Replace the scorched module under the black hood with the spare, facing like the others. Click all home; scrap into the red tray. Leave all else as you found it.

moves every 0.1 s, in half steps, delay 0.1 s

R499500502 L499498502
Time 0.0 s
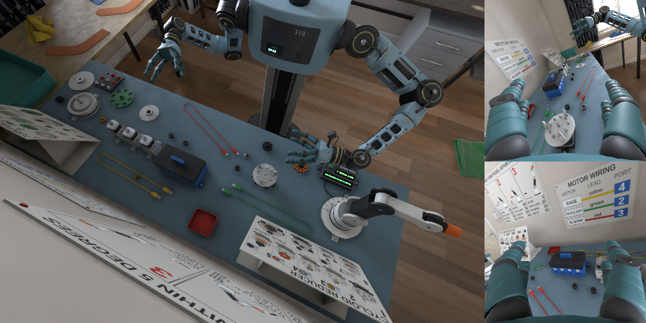C566 R429651407491512401405528512112t519434631i519566631m481566631r481434631e490689488 L545673341405507530530538587112t519566631i519434631m481434631r481566631e652647374

R499496502 L499494502
R501486502e500486500 L501486502e500486500
R501472502e502472501 L501472502e500472500
R501456502e502458501 L501456502e500458500
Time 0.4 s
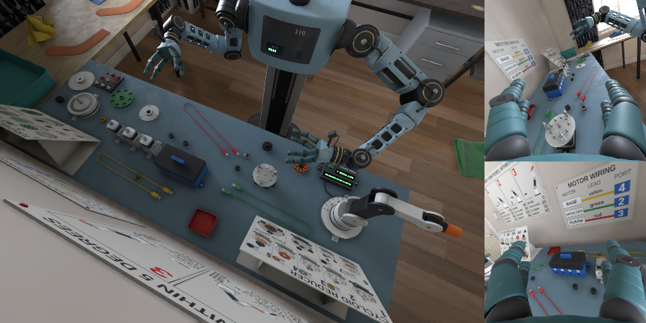C566 R429649407491512401405528512112t519434631i519566631m481566631r481434631e490689488 L545671341405507530530538588112t519566631i519434631m481434631r481566631e652646374

R501444504e496452501 L499444502e502450501
R499438504e491450502 L499438502e502446501
R499444502e496450501 L499442502e502448501
R499448502e500450500 L501448502e500450500
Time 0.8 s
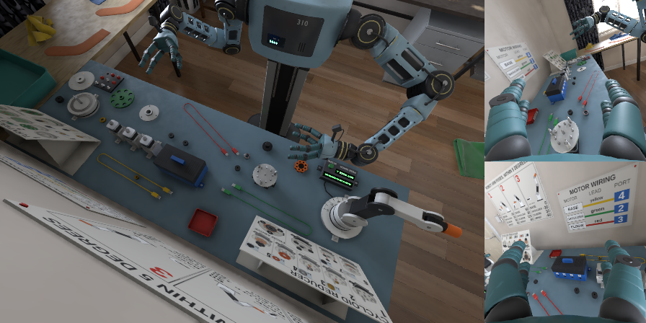C566 R429640407491512401405528512112t519434631i519566631m481566631r481434631e489681488 L545661341405507530530538587112t519566631i519434631m481434631r481566631e652638374

R501448502e500450500 L501448502e500448500
R501450502e502450501 L501450502e500450500
R501452502e502450499 L499450502e500450500
R499450502e500450500 L499450504e500450500
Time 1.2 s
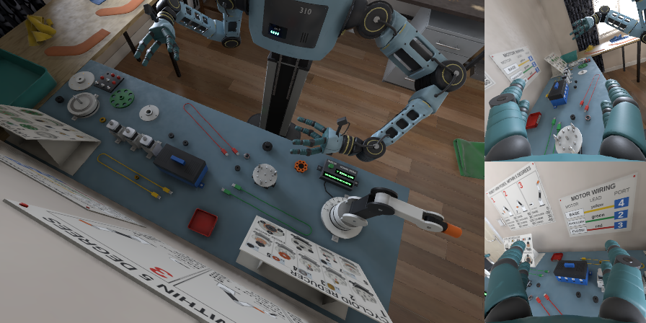C566 R429630407491512401405528512112t519434631i519566631m481566631r481434631e489672488 L545652341405507530530538587112t519566631i519434631m481434631r481566631e653628374

R499448502e500450500 L499448502e500450500
R499450502e500450500 L501448502e500450500
R501450504e502450499 L501450502e500450500
R501452504e502450499 L501452502e500450500
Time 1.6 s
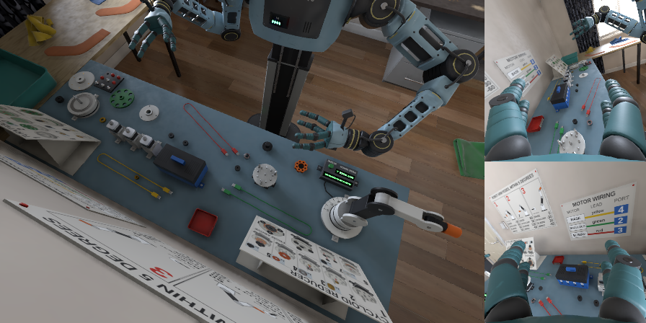C566 R429621407491512401405528512112t519434631i519566631m481566631r481434631e489663488 L545643341405507530530538587112t519566631i519434631m481434631r481566631e653619374

R501456502e506450500 L499458502e498454499
R499468502e511458499 L499468502e498462499
hold
hold
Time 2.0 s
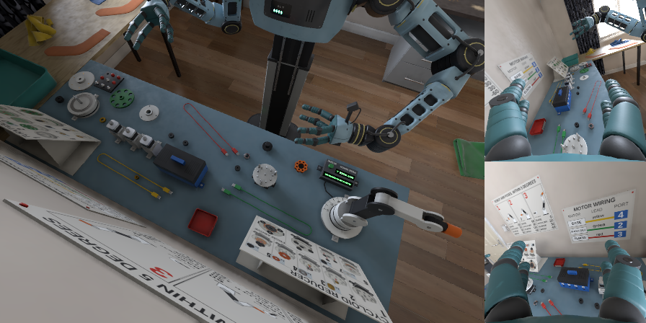C566 R429614407490512401405528512112t519434631i519566631m481566631r481434631e490654488 L545636341405507530530538588112t519566631i519434631m481434631r481566631e652611374

hold
hold
hold
B503499496
B510494485
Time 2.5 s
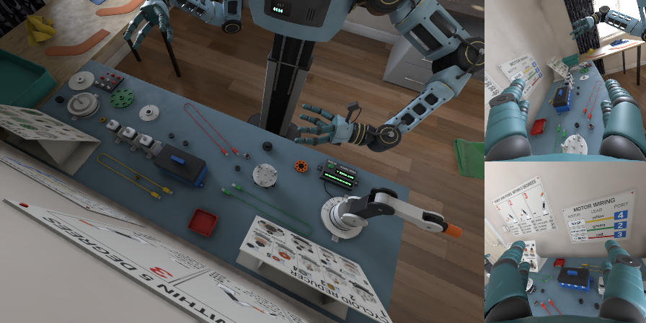C566 R429614407490512401405528513112t519434631i519566631m481566631r481434631e490653488 L545636341405507530530538587112t519566631i519434631m481434631r481566631e652610374

L498498501 B521488469
B531482454
B538477442
B542473435
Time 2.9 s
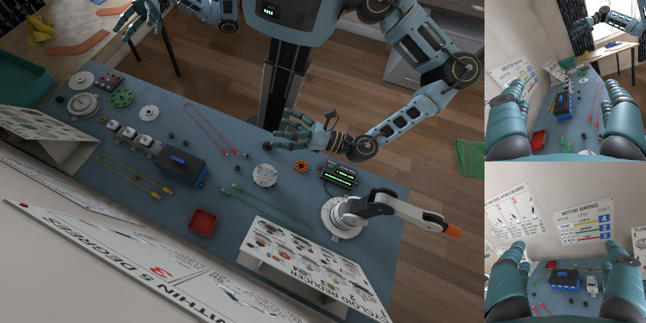C566 R416614414480512403407528523112t519434631i519566631m481566631r481434631e486653487 L524635336409507540540538584112t519566631i519434631m481434631r481566631e637610359

B544472433
B542473435
B538476442
B531481452
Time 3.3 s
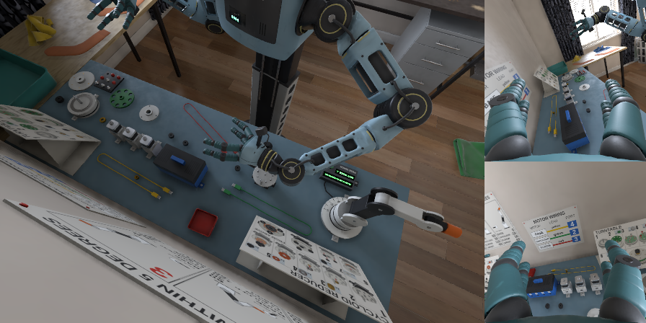C566 R391614430461512409413528541112t519434631i519566631m481566631r481434631e475653488 L481636331419507558556537574112t519566631i519434631m481434631r481566631e598610332

B522487466
B512494482
hold
hold
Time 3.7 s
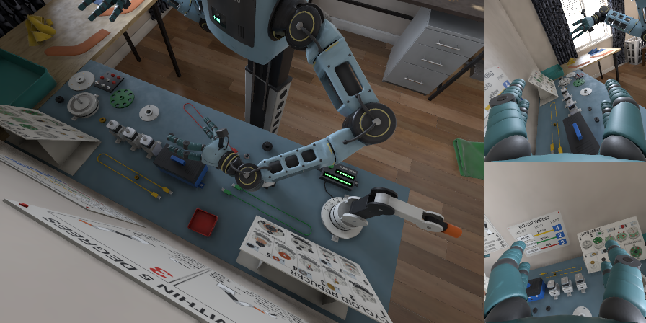C566 R381615439453512413417528548112t519434631i519566631m481566631r481434631e470653489 L463636333424507565562538569112t519566631i519434631m481434631r481566631e576610321

hold
hold
hold
hold
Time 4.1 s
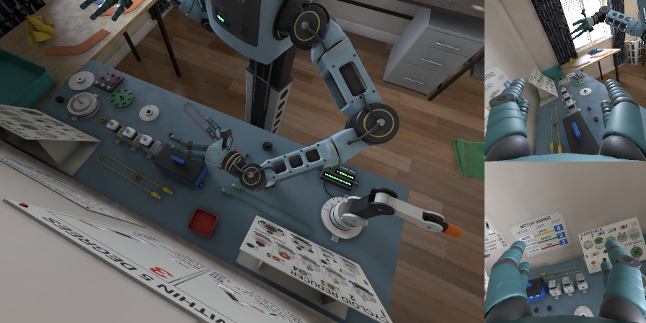C566 R383614438453512412417528548112t519434631i519566631m481566631r481434631e470653489 L465636332424507564562538569112t519566631i519434631m481434631r481566631e575610321

hold
hold
hold
hold
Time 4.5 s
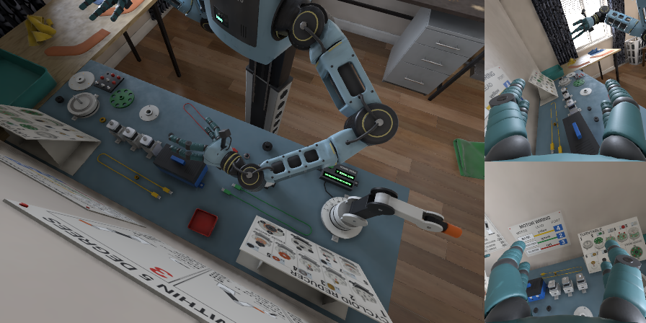C566 R383614438453512412417528548112t519434631i519566631m481566631r481434631e470653489 L464636333424507564562538569112t519566631i519434631m481434631r481566631e575610321

hold
R500502500t500501500i500499500m500499500r500501500 L499500502t500499500i500501500m500501500r500499500
R506508491502494509500t500512500i500488500m500488500r500512500 L498504508493504504500t500488500i500512500m500512500r500488500
R515516477503488519500 L496508514480510511500
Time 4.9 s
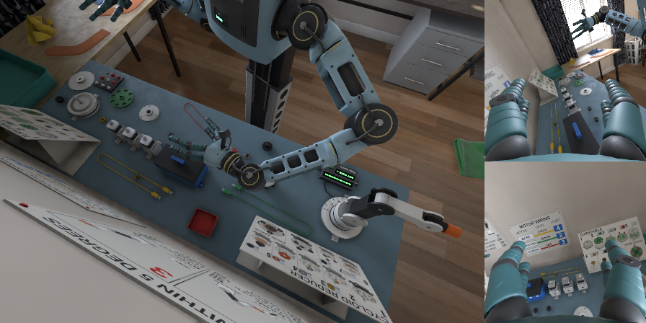C566 R383614438453512412417528548112t519435631i519565631m481565631r481435631e470653489 L464636332424507565562538569112t519565631i519434631m481434631r481566631e575610321

R526528459506478533500t500511500i500489500m500489500r500511500 L490516522466518518500t500489500i500511500m500511500r500489500
R532538442509470544500t500510499i500490499m500490499r500510499 L486524529456522525500t500489500i500511500m500511500r500489500
R537546431511462553500t500511500i500489500m500489500r500511500 L482528536448526529500t500489500i500511500m500511500r500489500
R538550428511460557500t500511500i500489500m500489500r500511500 L479530538444528530500t500489500i500511500m500511500r500489500
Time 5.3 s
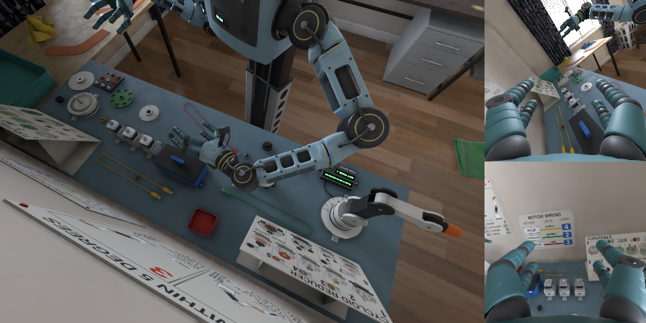C566 R387620429464507407407507536085t519450631i519551631m481551631r481449631e473654485 L462639337430512571563559552085t519550631i519449631m481449631r481551631e572613320

R538550428511460559500t500512500i500489500m500489500r500511500 L479530540442530532500t500489500i500511500m500511500r500489500
R538548429511460559500t500510500i500489500m500489500r500511500 L481530538442532532500t500489500i500511500m500511500r500489500
R537546433510462561500t500505500i500496500m500496500r500504500 L482530535444532532500t500489500i500511500m500511500r500489500
R536544435508462560500t500503500i500496500m500496500r500504500 L485532531444532532500t500488500i500511500m500511500r500489500
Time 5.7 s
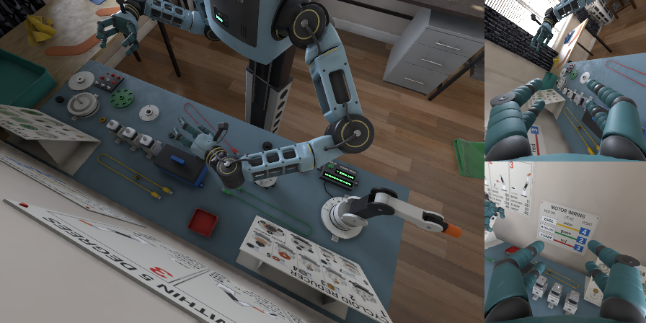C566 R394629416486504401405470512059t519463631i519539631m481539631r481461631e473655480 L459645343440526576554583514059t519536631i519461631m481461631r481539632e565617319

R534542437508462560500t500503499i500496499m500496499r500504499 L486532527445534533500t500488500i500512500m500512500r500488500
R534542437506462562500t500511499i500484498m500484498r500516498 L487532524447536533500t500494500i500512500m500512500r500488500
R533540439506462562500t500503499i500495499m500495499r500505499 L488532520448538531500t500494500i500506500m500506500r500494500
R533540441504462561500t500498500i500501500m500501500r500499500 L489532518448538531500i500506499m500506499r500494499
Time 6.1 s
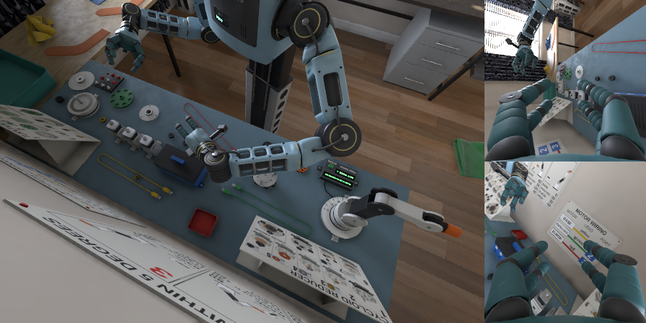C566 R401637404507506400424436491045t519470631i519531631m481531631r481469631e468657478 L456652348450540577534591475035t519525632i519474632m481474632r481526632e559619318

R530538442503464563500 L492532514448540531500t500492498i500509497m500509497r500491497
R530536442502464563500 L492532512450540532500t500498499i500502499m500502499r500498499
R530536444502464563500 L494532509450542532500i500501500m500501500r500499500
R529536446502462563500 L496532505452544532500t500502501
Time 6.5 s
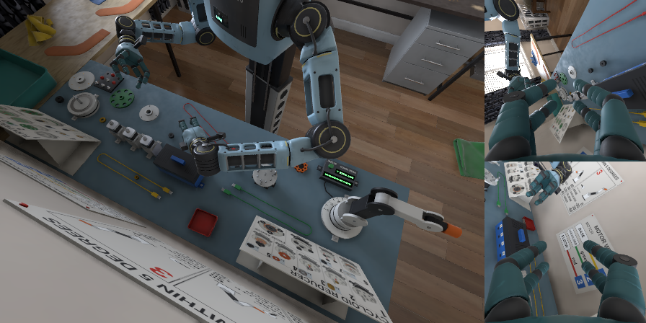C566 R407644392526514404457413476052t519466631i519534631m481534631r481466631e460657476 L454658350460555573505581442023t519519630i519480630m481480630r481520630e553620318

R529534446500462562500e452500479 L499532502452544531500
R529534448500462562500 L501530498452546531500
R529532448498462562500 L502530494453546529500
R527532447498462562500 L505530491453548527500
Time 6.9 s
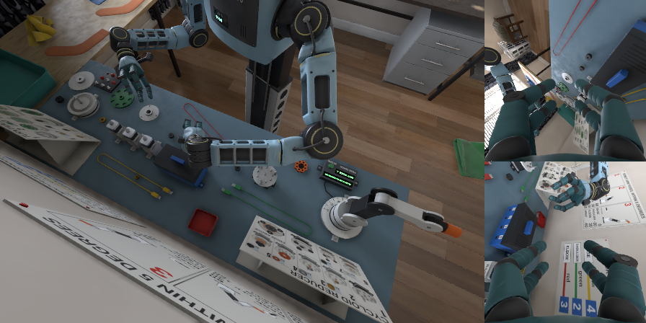C566 R412650382540526412500404472053t519466631i519535631m481535631r481465631e452657473 L454665350467568565472559424027t519521631i519478631m481478631r481522631e549621318

R527532447498462562500 L506528487453548527500
R526532449498462562500 L508528486452550524500
R528530450498462560500 L511528484452550524500
R528530452496460559500 L512524478454550523500
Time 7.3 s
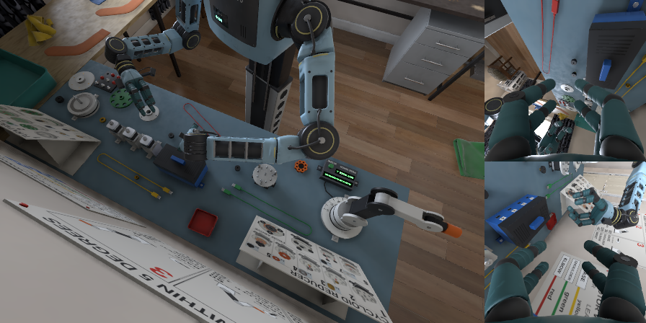C566 R417657373548541422541411479053t519466631i519535631m481535631r481465631e443656469 L455671347473581553440529425027t519521631i519478631m481478631r481522631e546620317

R528528452496458559500 L515522475455552521500
R526530451496458559500 L516520471454552518500
R526528451496458559500 L520520466454554516500
R525528453497458557500 L523516463455554515500
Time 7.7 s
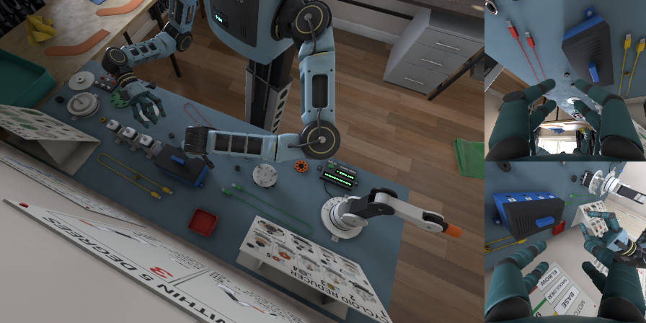C566 R422663363549557434574433496053t519466631i519535631m481535631r481465631e435654463 L457675342476590536417500445027t519521631i519478631m481478631r481522631e547619316

R524528457499456558500e469484452 L526514459453554512500
R523528461499456558500 L526512457454554510500
R523528463501454556500 L529510456452554508500
R520528464502454554500 L531508455453554506500
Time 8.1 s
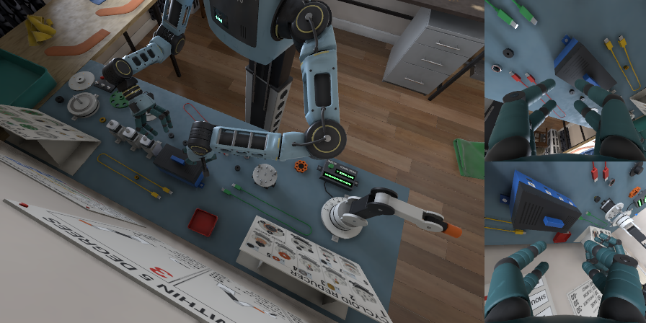C566 R426669355543573446590462521053t519466631i519535631m481535631r481465631e430651455 L462678333478596517404482479027t519521631i519478631m481478631r481522631e549616315

R520528466502454554500 L532506453451554503500
R519528468504454555500 L532504451452554501500
R518528472504454553500 L532502451452552499500
R518528474504452553500 L533502455455550498500
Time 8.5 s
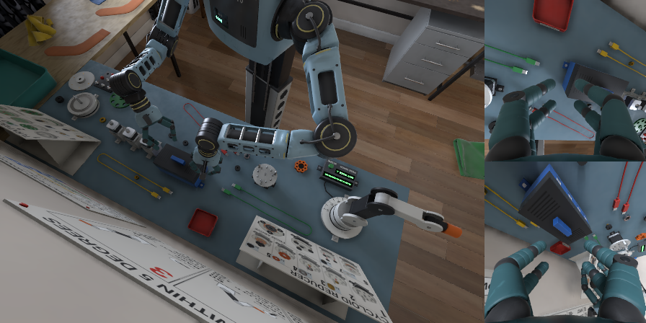C566 R430675349529586459588493547053t519466631i519535631m481535631r481465631e425647446 L467679324478597495404479518027t519521631i519478631m481478631r481522631e553613315

R519528474506452554500 L526500464463540498500
R519528476506452554500 L519500474471528498500
R516528478507454552500 L512500485484516498500
R514528479506456547500
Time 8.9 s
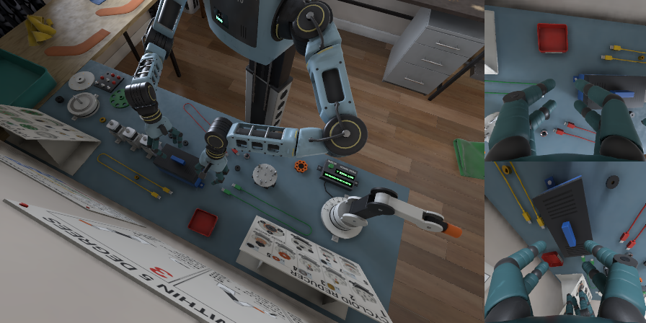C566 R432681344510594468568516572053t519466631i519535631m481535631r481465631e423643438 L472680317476595480411487544027t519521631i519478631m481478631r481522631e558611315

R511522484506464539500 L502498501498502499500
R509516490505474528500 L499498504
R505508497502486517500
hold
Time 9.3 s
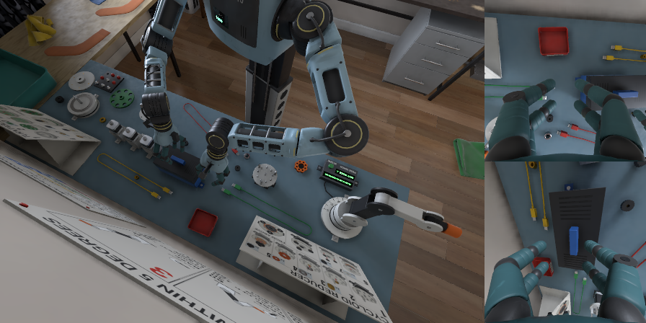C566 R434685341495596473546527585053t519466631i519535631m481535631r481465631e424640432 L472680316476595478412488546027t519521631i519478631m481478631r481522631e559610315

hold
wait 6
R501498504 L501498504
hold
R501498504 L501498504
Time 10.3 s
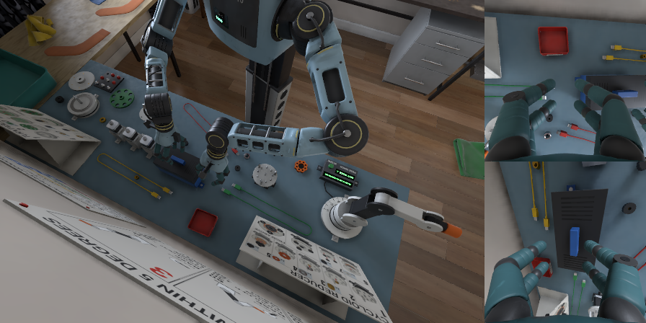C566 R434685341493596472545528585053t519466631i519535631m481535631r481465631e424640431 L472680316476595479412488546027t519521631i519478631m481478631r481522631e559611315

R501498504
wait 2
R503508503t500505500i500495500m500495500r500505500
R505518504
R507532506
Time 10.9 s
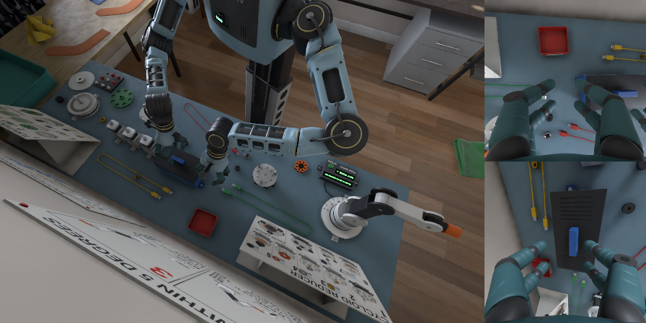C566 R435686341493596472545528585050t519467631i519533631m481533631r481467631e424640432 L472680316476595479412488546027t519521631i519478631m481478631r481522631e559610315

R505542505t500504500i500495500m500495500r500505500
R505548505501498498500t500504500i500495500m500495500r500505500
R503548503t500504500i500495500m500495500r500505500
R501538502t500504500i500495500m500495500r500505500
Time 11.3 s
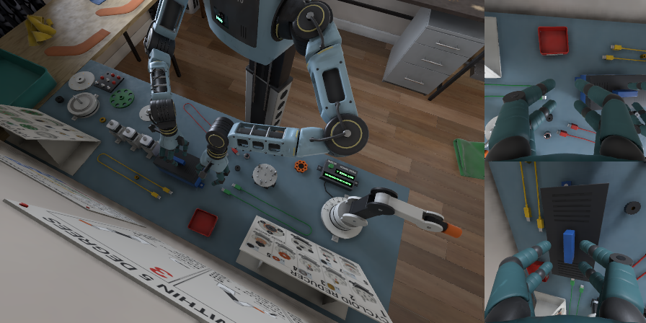C566 R435693342494596473544527585039t519473631i519528631m481528631r481472631e425641432 L472680316476595479412488546027t519521631i519478631m481478631r481522631e559610315

R499526504t500504500i500495500m500495500r500505500e512510503
R501514504t500504500i500495500m500495500r500505500e510508503
Rt500504500i500495500m500495500r500505500
Rt500504500i500496500m500495500r500505500
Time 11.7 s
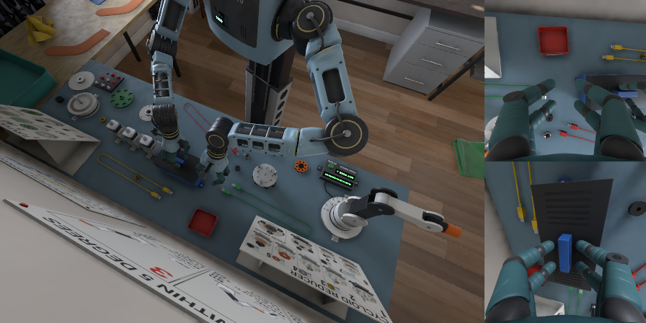C566 R436698342494596473544527586029t519477631i519522631m481522631r481478631e427643433 L472680316476595479412488546027t519521631i519478631m481478631r481522631e559611315

Rt500504500i500496500m500495500r500505500
Rt500504500i500496500m500495500r500505500
Rt500504500i500496500m500496500r500505500
Rt500504500i500496500m500495500r500505500
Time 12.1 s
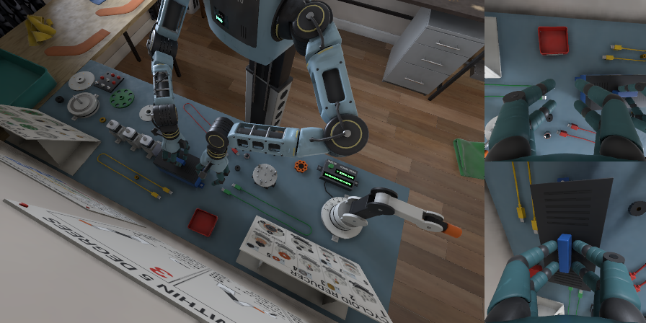C566 R436698342494596473544527586020t519482631i519518631m481517631r481483631e427643433 L472680316476595479412488546027t519521631i519478631m481478631r481522631e559611315

Rt500504500i500496500m500496500r500499500
Rt500499500i500496500m500495500r500499500
Ri500496500m500501500
Rt500507497i500490496m500489495r500514495
Rt500523490i500472484m500470483r500534482
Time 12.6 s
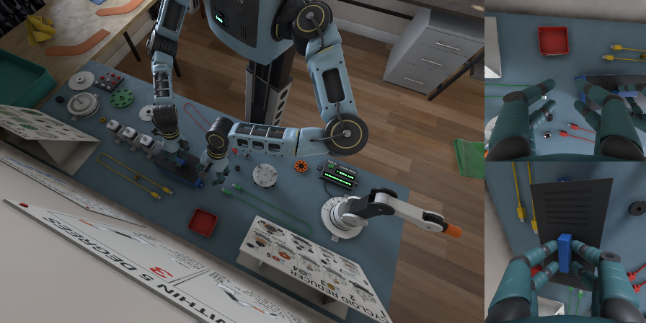C566 R436698342494596473544527586015t519483631i519514631m481514631r481482631e427643433 L472680316476595479412488546027t519521631i519478631m481478631r481522631e559611315

Rt500533480i500458466m500457465r500547464
Rt500534477i500456461m500455460r500548458
Rt500533478r500547459
R499496504498500501500i500457462m500456461
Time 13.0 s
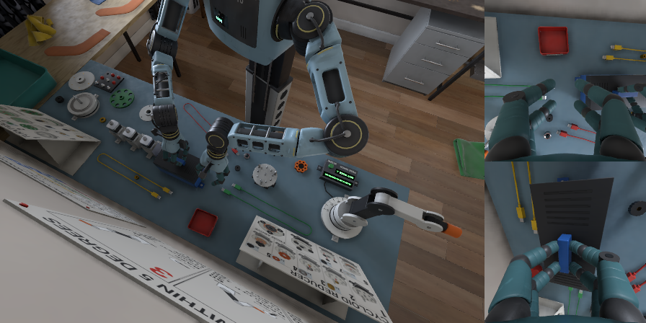C566 R436698342495596473544526586010t519486630i519512630m481511630r481486631e427643433 L472680316476595479412488546027t519521631i519478631m481478631r481522631e559611315

hold
R499490504
R499480504
R499458502
R499440502
R498424508
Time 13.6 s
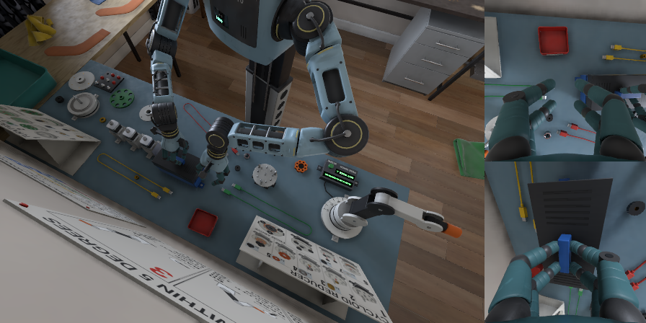C566 R436695342494596472544527586009t519487629i519512630m481512630r481486630e426642433 L472680316476595479412488546027t519521631i519478631m481478631r481522631e559611315

R492412521
R482410543
R470418571
R460434593 L493492511
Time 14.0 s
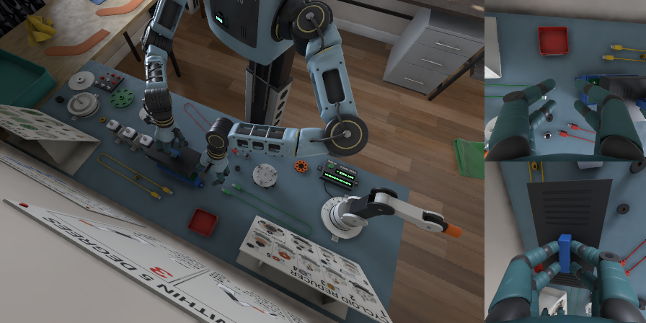C566 R434681345494596472544528585009t519487629i519512630m481512630r481487630e422640435 L472680316476595479412488546027t519521631i519478631m481478631r481522631e559611315

R453452605 L480486519
R449472612e465498598 L459480536502500501500e454504494
R448486616 L435476555506500502500
R449496619 L419478569507502504500
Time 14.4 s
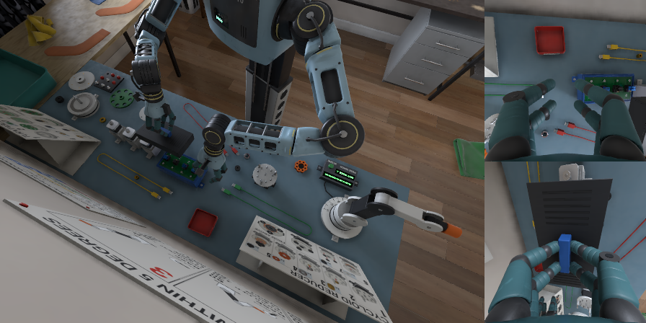C566 R427671362494596471544529585009t519487629i519512630m481512630r481487630e414640450 L469678319476595479412488546027t519521631i519478631m481478631r481522631e556611314

R448500621 L408486579509502506500
R448504621 L405502582507502504500
R449506619 L408518580505500497500
R452514615e494438627 L418542573504500486500
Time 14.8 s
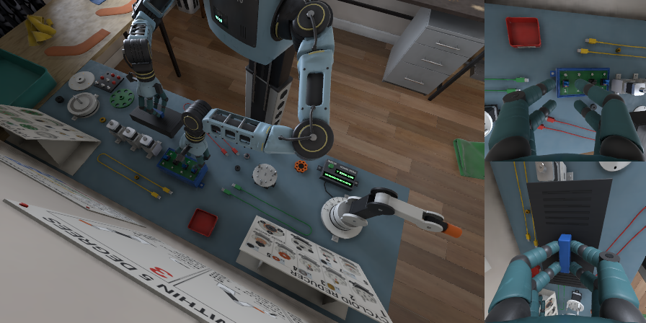C566 R417671383494596471544528585009t519487629i519512630m481512630r481487630e410635472 L453676332474595484413484546027t519521631i519478631m481478631r481522631e539615315

R453522612t500531480i500456461m500455460r500545460e501426618 L432568560502498478500
R462524595 L451578545499498473500
R470520573 L467568530498498477500
R483512547 L483546518498500485500
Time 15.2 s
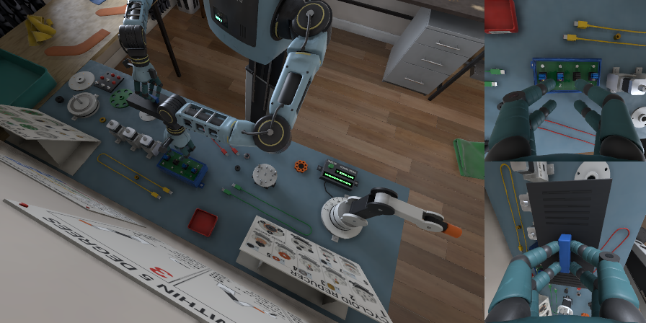C566 R409674402494596471544528585009t519487629i519512630m481512630r481487630e409623494 L440686343486598485411494545027t519521631i519478631m481478631r481522631e518621323

R494506523 L494522507
hold
hold
hold
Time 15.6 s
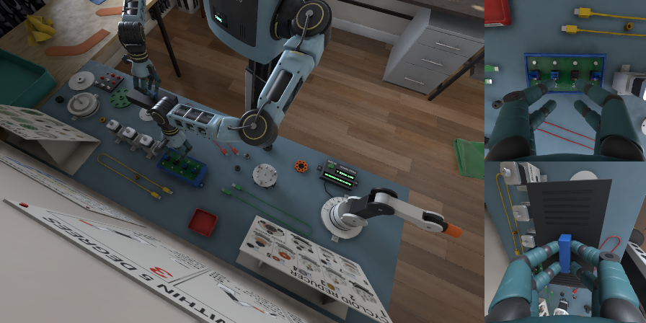C566 R406676408494596472544528585009t519487629i519512630m481512630r481487630e409616500 L437692346493599484411501545027t519521631i519478631m481478631r481522631e512623328

L502500501
hold
hold
hold
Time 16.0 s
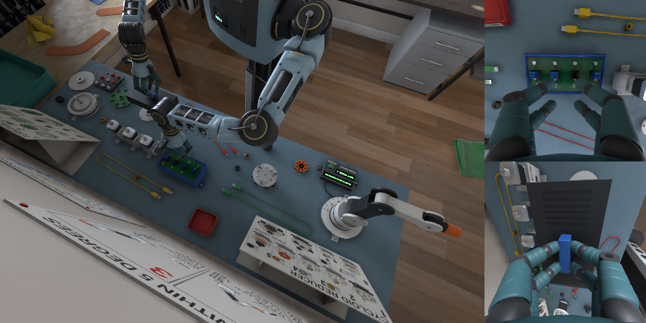C566 R406676408494596472544528585009t519487629i519512630m481512630r481487630e409616500 L437692346492598484411500545027t519521631i519478631m481478631r481522631e512623328

hold
hold
L504500499
R504498499 L505500497
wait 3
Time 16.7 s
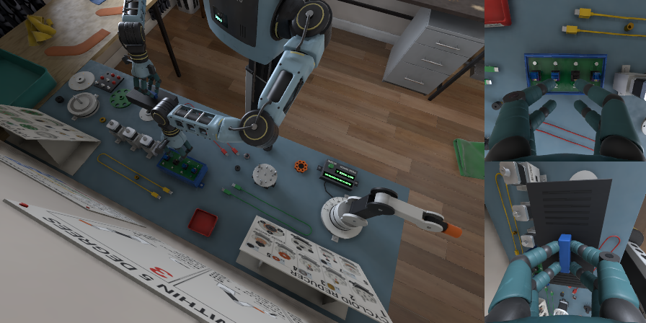C566 R406676408494596472544528585009t519487629i519512630m481512630r481487630e409616500 L437692345492598484411500545027t519521631i519478631m481478631r481522631e512623328

L495508503
L486518506
L478534511
L475546514
L483552510
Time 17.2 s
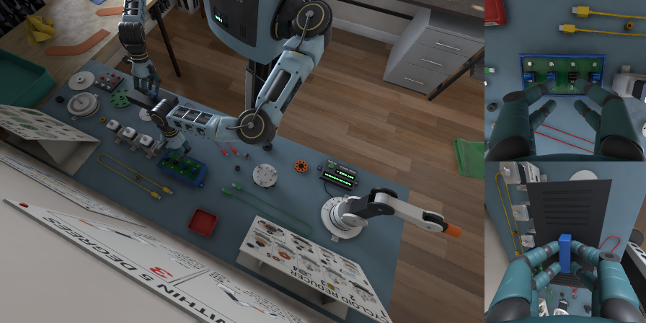C566 R406676408494596472544528585009t519487629i519512630m481512630r481487630e409616500 L435695346493599484411501545027t519521631i519478631m481478631r481522631e510624330

L492550506499502502500
L499540502
R504498499t500530482i500456460r500545461 L504530501
L504518499
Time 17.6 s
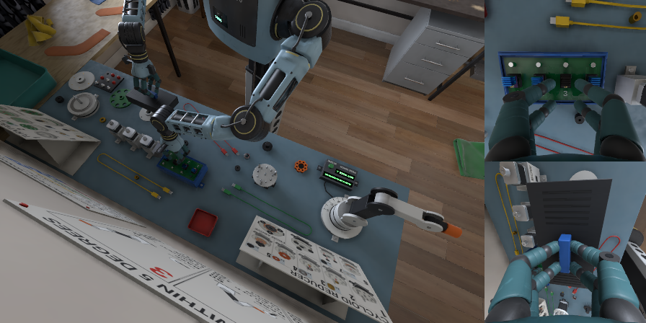C566 R406676408494596472544528585009t519487629i519512630m481512630r481487630e409616500 L432705348493599484411501545027t519521631i519478631m481478631r481522631e507627335

hold
hold
L502498501
hold
hold
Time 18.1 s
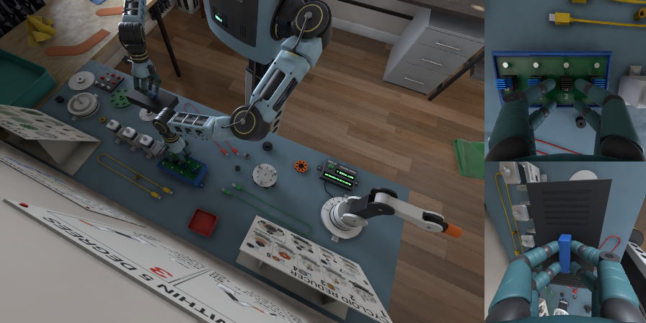C566 R406676408494596472544528585009t519487629i519512630m481512630r481487630e409616500 L432707348492598484411500546027t519521631i519478631m481478631r481522631e507628336

hold
Lt500494500i500504500m500504500r500496500
hold
Li500504500m500504500r500496500
Lt500494499i500504500m500504500r500496500
Lt500494499i500504500m500504500r500496500
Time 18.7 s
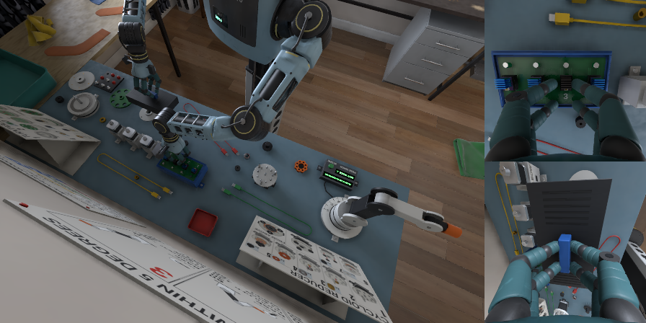C566 R406676408494596472544528585009t519487629i519512630m481512630r481487630e409616500 L432707348492598484411500546018t519516631i519482631m481481631r481518631e507628336

Lt500499500i500504500m500504500r500496500
Li500504500m500504500r500496500
Li500504500m500504500r500496500
Li500504500m500504500r500496500
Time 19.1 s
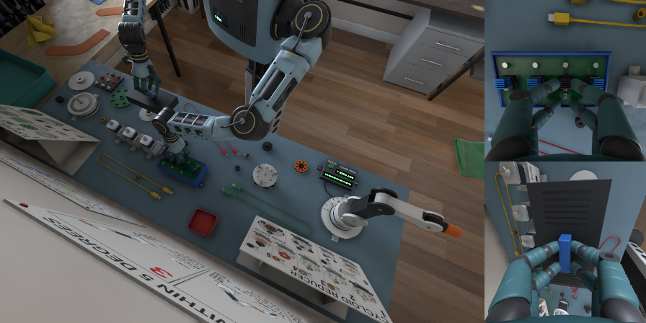C566 R406676408494596472544528585009t519487629i519512630m481512630r481487630e409616500 L432707348492598484411500546012t519514631i519486631m481486631r481514631e506628336

Li500502500m500504500r500496500
Li500499500m500504500r500496500
Lm500504501r500496501
Lm500502501r500498501
